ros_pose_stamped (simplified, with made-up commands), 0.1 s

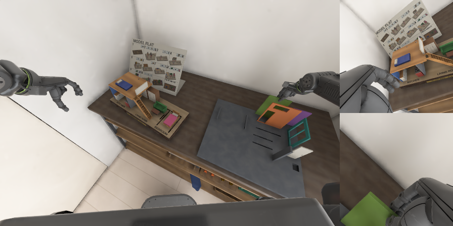R 560 -616 160, -5 2 -100, 87 -50 -6, 0, tips 13 32 104, 20 44 106, 5 45 105, -9 35 48, -18 35 43. L 441 310 329, 0 0 -100, -99 17 0, 60, tips 13 -3 105, 20 -75 105, 5 -75 105, -8 -33 56, -18 -33 50. Base. Camera 128 -5 639, 61 -3 -79, -6 -100 0
right_pose: {position: {x: 0.5600, y: -0.6158, z: 0.1596}, orientation: {x: -0.865, y: -0.502, z: 0.017, w: 0.024}}
right_gripper: {position: 0.0000}
right_thumb: {thumb_x: 0.0129, thumb_y: 0.0318, thumb_z: 0.1042}
right_index: {index_x: 0.0200, index_y: 0.0444, index_z: 0.1057}
right_middle: {middle_x: 0.0049, middle_y: 0.0445, middle_z: 0.1047}
right_ring: {ring_x: -0.0087, ring_y: 0.0346, ring_z: 0.0477}
right_little: {little_x: -0.0181, little_y: 0.0345, little_z: 0.0429}
left_pose: {position: {x: 0.4413, y: 0.3104, z: 0.3289}, orientation: {x: -0.644, y: 0.765, z: 0.002, w: 0.001}}
left_gripper: {position: 0.0599}
left_thumb: {thumb_x: 0.0125, thumb_y: -0.0030, thumb_z: 0.1047}
left_index: {index_x: 0.0198, index_y: -0.0755, index_z: 0.1053}
left_middle: {middle_x: 0.0051, middle_y: -0.0754, middle_z: 0.1055}
left_ring: {ring_x: -0.0081, ring_y: -0.0334, ring_z: 0.0556}
left_little: {little_x: -0.0178, little_y: -0.0327, little_z: 0.0498}
base: {forward: 0.0000, left: 0.0000, turn_left: 0.000}

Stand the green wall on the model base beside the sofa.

right_pose: {position: {x: 0.5603, y: -0.6155, z: 0.1795}, orientation: {x: -0.865, y: -0.502, z: 0.017, w: 0.024}}
right_thumb: {thumb_x: 0.0168, thumb_y: 0.0631, thumb_z: 0.0864}
right_index: {index_x: 0.0156, index_y: 0.0272, index_z: 0.0973}
right_middle: {middle_x: 0.0039, middle_y: 0.0297, middle_z: 0.0958}
right_ring: {ring_x: -0.0087, ring_y: 0.0356, ring_z: 0.0467}
right_little: {little_x: -0.0181, little_y: 0.0355, little_z: 0.0429}
left_pose: {position: {x: 0.4413, y: 0.3105, z: 0.3289}, orientation: {x: -0.644, y: 0.765, z: 0.001, w: 0.000}}
left_gripper: {position: 0.0600}
left_thumb: {thumb_x: 0.0127, thumb_y: -0.0034, thumb_z: 0.1047}
left_index: {index_x: 0.0200, index_y: -0.0751, index_z: 0.1052}
left_middle: {middle_x: 0.0051, middle_y: -0.0748, middle_z: 0.1058}
left_ring: {ring_x: -0.0082, ring_y: -0.0334, ring_z: 0.0561}
left_little: {little_x: -0.0176, little_y: -0.0324, little_z: 0.0504}
base: {forward: 0.0001, left: -0.0001, turn_left: -0.001}
